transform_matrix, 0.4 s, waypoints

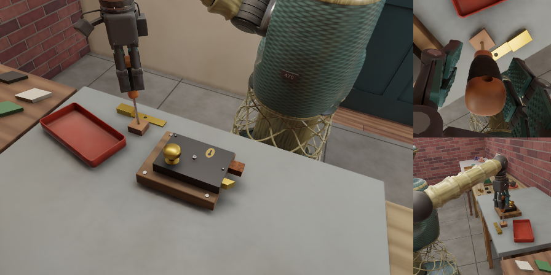R 684 -258 160, -1 7 -100, -71 -70 -4, 56. Camera 1107 143 540, -65 -30 -70, -49 87 8
matrix: 0.706 -0.708 -0.009 0.684 -0.706 -0.705 0.065 -0.258 -0.052 -0.040 -0.998 0.160; gripper: 0.056

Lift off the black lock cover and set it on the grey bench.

matrix: 0.507 -0.861 -0.031 0.691 -0.850 -0.506 0.143 -0.245 -0.139 -0.046 -0.989 0.243; gripper: 0.059
